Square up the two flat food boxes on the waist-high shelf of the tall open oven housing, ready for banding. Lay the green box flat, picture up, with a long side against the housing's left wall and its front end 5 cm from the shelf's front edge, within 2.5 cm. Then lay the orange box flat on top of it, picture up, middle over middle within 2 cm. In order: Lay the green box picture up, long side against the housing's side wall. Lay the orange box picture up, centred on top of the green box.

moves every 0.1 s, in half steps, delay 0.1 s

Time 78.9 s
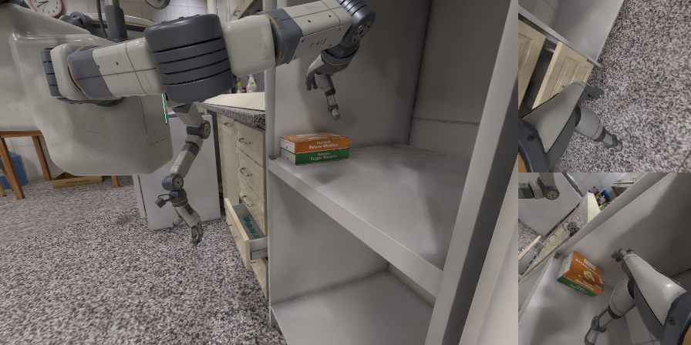C519 R538514395522589540487462592096t515463606i521630607m504630608r487631605l470624585e480496320 L420636451459591509411458518096t515512623i521394624m504394625r487393622l472396602e437538500

hold
hold
hold
hold
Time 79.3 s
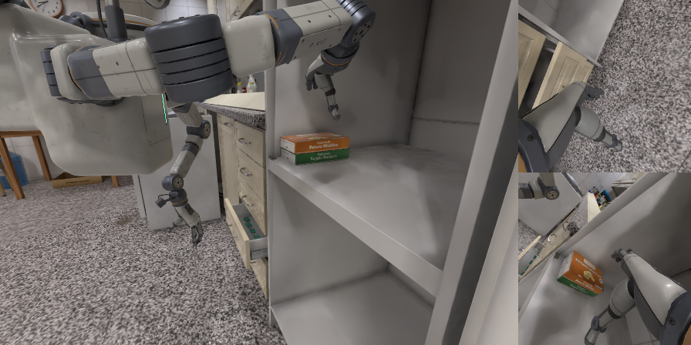C519 R538514395522589540487462592096t515463606i521630607m504630608r487631605l470624585e480496320 L420636451459591509411458518096t515512623i521394624m504394625r487393622l472396602e437538500

hold
hold
hold
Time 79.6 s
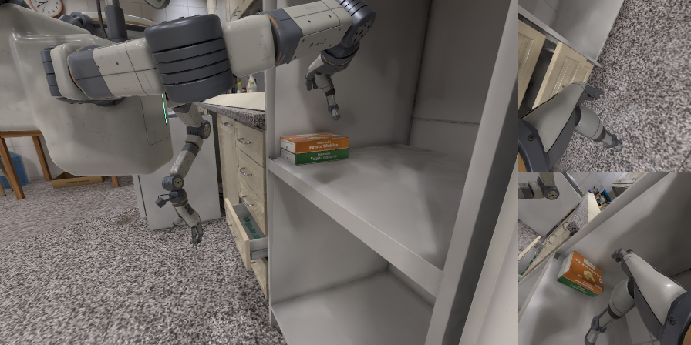C519 R538514395522589540487462592096t515463606i521630607m504630608r487631605l470624585e480496320 L420636451459591509411458518096t515512623i521394624m504394625r487393622l472396602e437538500

hold
hold
hold
hold
hold
hold
R500500500498500501500
done
